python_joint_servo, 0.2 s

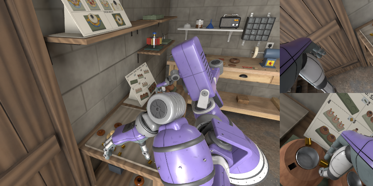R joints 87 123 -68 126 82 -38 30, 350 -482 943, 2 0 -100, 97 -24 2, 13, tips 15 27 124, 15 67 126, 7 43 70, -10 40 64. L joints 143 79 -52 114 97 -112 35, 370 350 1202, 0 0 -100, -100 0 0, 96, tips 15 12 123, 21 -106 124, 4 -106 125, -13 -107 122. Torso joints 358. Base. Camera 258 654 1592, 20 -85 -49, -98 -22 -2
right.servo_j([1.513, 2.152, -1.185, 2.206, 1.426, -0.659, 0.530])
right.gripper.move(0.013)
right.move_thumb(0.015, 0.027, 0.124)
right.move_index(0.015, 0.067, 0.126)
right.move_middle(0.007, 0.043, 0.070)
right.move_ring(-0.010, 0.040, 0.064)
left.servo_j([2.497, 1.385, -0.905, 1.993, 1.697, -1.958, 0.616])
left.gripper.move(0.096)
left.move_thumb(0.015, 0.012, 0.123)
left.move_index(0.021, -0.106, 0.124)
left.move_middle(0.004, -0.106, 0.125)
left.move_ring(-0.013, -0.107, 0.122)
torso.move(0.358)
base.move(0.000, 0.000, 0.000)

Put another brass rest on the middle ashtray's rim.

right.move_index(0.015, 0.066, 0.126)
right.move_middle(0.007, 0.043, 0.073)
right.move_ring(-0.010, 0.040, 0.066)
